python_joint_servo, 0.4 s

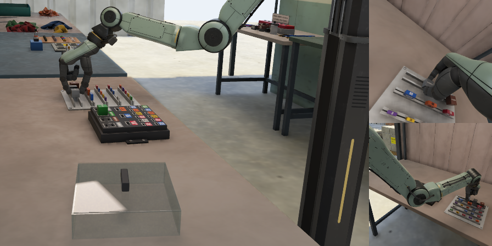R joints 12 28 73 18 -67 -29, 748 -68 896, 1 0 -100, 97 26 1, 10, tips 20 34 148, 21 74 150, 8 52 86, -13 48 76. Torso joints 725. Base. Camera 414 1462 1269, -2 -96 -29, -100 1 6
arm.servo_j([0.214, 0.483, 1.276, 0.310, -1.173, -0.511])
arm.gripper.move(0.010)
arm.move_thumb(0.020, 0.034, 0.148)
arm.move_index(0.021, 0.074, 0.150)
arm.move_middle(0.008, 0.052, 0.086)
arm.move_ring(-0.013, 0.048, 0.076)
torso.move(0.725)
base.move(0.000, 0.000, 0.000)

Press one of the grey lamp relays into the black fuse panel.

arm.servo_j([0.213, 0.484, 1.315, 0.305, -1.211, -0.497])
arm.gripper.move(0.000)
arm.move_thumb(0.022, 0.050, 0.145)
arm.move_index(0.023, 0.059, 0.146)
arm.move_middle(0.008, 0.052, 0.079)
arm.move_ring(-0.013, 0.050, 0.071)
